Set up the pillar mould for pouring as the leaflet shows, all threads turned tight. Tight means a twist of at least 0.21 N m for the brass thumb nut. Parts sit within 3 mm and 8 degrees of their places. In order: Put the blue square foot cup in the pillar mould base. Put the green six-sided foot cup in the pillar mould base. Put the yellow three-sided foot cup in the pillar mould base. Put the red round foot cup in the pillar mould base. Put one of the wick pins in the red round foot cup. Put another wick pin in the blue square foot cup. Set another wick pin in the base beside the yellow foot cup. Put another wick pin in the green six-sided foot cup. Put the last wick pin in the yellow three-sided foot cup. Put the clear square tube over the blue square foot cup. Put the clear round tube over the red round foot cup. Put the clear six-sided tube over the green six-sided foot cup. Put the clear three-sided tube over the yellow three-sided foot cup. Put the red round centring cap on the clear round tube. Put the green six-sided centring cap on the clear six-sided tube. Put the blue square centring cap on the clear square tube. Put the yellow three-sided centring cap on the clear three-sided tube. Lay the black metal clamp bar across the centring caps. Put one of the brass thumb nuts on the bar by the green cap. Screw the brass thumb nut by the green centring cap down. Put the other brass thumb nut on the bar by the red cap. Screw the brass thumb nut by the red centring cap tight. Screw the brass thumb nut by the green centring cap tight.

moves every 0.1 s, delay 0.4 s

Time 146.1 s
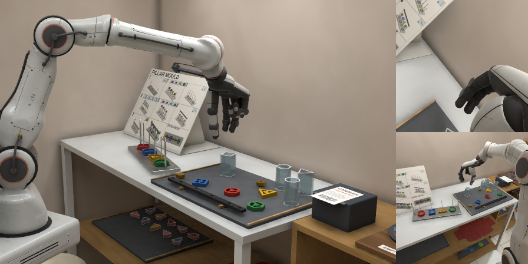C513 R522596662501600503551497586063t521524677i534608678m509608678r486557594l470556584e408520603

hold
hold
R499499499
R499501499t500503500i500498500m500498500
R499508500t500505500i500495500m500495500
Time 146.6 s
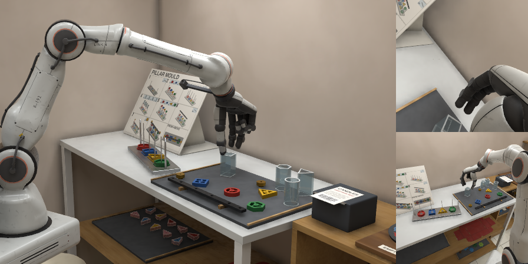C513 R525607659501600503549497587062t521525677i534608678m509608678r486557594l469556585e415522603

R499516500t500505500
R499518500t500505500i500495500m500495500
R500514500t500504500i500495500m500495500
R499507500t500504500
Rt500504500i500495500m500495500
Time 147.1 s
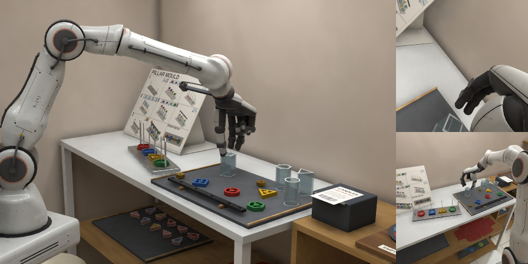C513 R525609659501600502549497587055t521528677i534604678m509605678r486557594l469556585e415522603

Rt500504500i500495500m500495500
Rt500505500
Rt500505500i500495500m500495500
Rt500505500i500495500m500495500
Rt499500500i500499500
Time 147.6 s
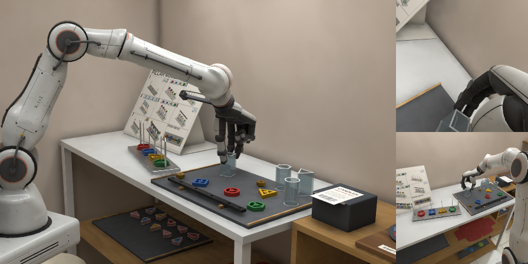C513 R525614659501600503549497587042t522534677i534597678m509597678r486557594l469556585e416523604

Rt500504499m500500499r500500499l501500499
Rt500509498i500498499m500499499r500500496l501500497
Rt501512497i499496499m500498498l501501496
Rm500496499r500500496l501501496
Ri499494499m500494499r500500496l501501496
Rr500500496
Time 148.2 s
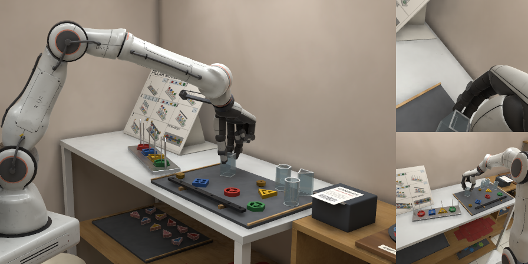C513 R525614659501600503549497587035t521537677i534593678m509592678r486557594l469556585e416523604

Rm500494498r500501496l500501497
Rr500501496l500501497
hold
R499492500r499501496l500501497
R499481500
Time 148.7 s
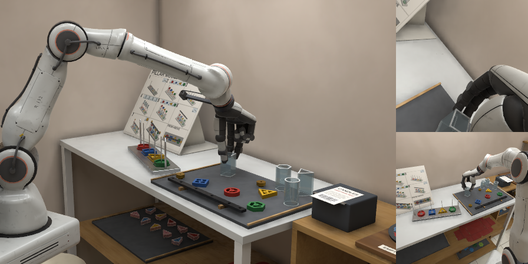C513 R525614659501600503549497587033t522539676i533593678m509593678r486557587l470557579e416523604

R497468501m499496499r499501497l500501497
R494457503500501500500
R490451507500503500500r500502498
R485452512500504500500
R478456518500506500500
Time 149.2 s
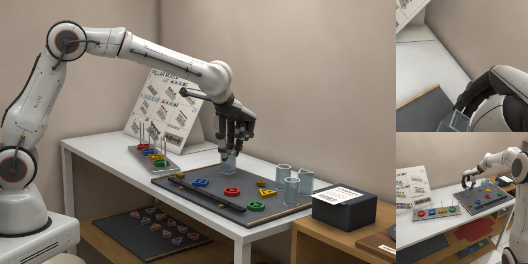C513 R525611659501600503549497587033t522539676i533593678m509592678r486558582l469559574e415523604

R471464522500508500500
R465474527500509500500
R462483531500510500500
R460492532500511501500
R459497532500511500500
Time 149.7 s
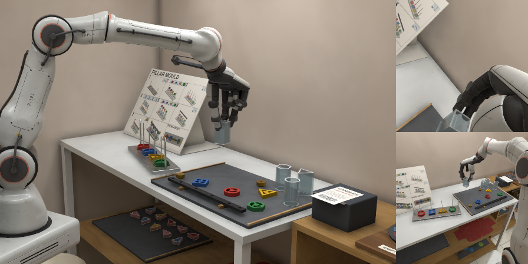C513 R519587664502600503555497583033t522539676i533593678m508593678r486560580l469559572e405519603

R459499533500511500500
R460499532500511500500
R458499533500511501500
R459499532500511501500
R460500532500511501500
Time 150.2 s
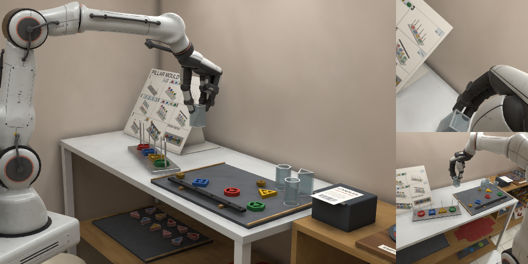C513 R498580681502600502571497570033t522539676i533593678m508593678r486560580l469559572e388515601

R461501532501511500500
R463503530501510500500
R463505529500510501500
R469512525500509501500
R478520518500506501500
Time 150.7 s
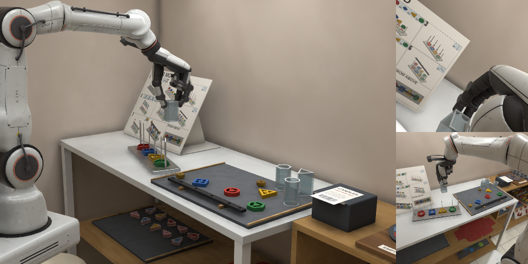C513 R476580699502600501585498553033t522539676i533593678m508593678r486560580l469559572e382515599

R486529511500504501500
R494533504
R499535499
R501537498
R501532499
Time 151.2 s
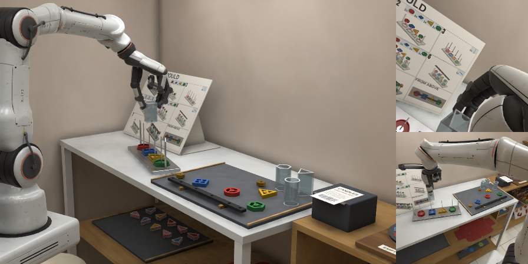C513 R459585713503600501593497538033t522539676i533593678m508593678r486560580l469559572e383515603

R500524499
R499515499
hold
R500500499
hold
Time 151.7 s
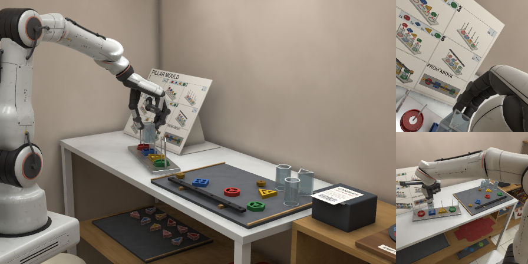C513 R458604715503600500593497536033t522539676i533593678m508593678r486560580l469559572e384515607

hold
hold
hold
R501498499m500495498r499501499
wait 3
R501501498502500501500
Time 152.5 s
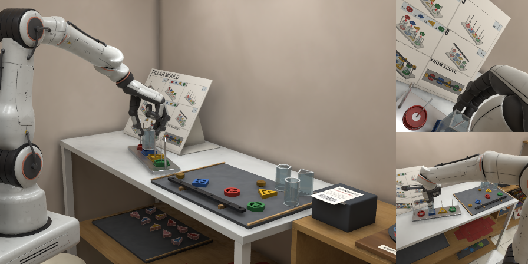C513 R458608715503600501593497536033t522539676i533593678m508593678r486560580l469559572e385516608

R502502497503500502500
R502503497
R501503498
R501503499
R502501499
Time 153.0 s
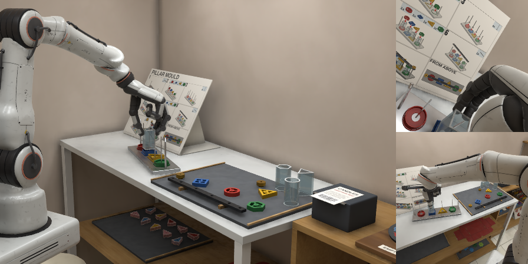C513 R458608715502600502593497536033t522539676i533593678m509592678r485561579l469559572e385516608

R501500499500500499500
R500500499499500497500
R498501500499500497500
R497503500499500498500
R497503500
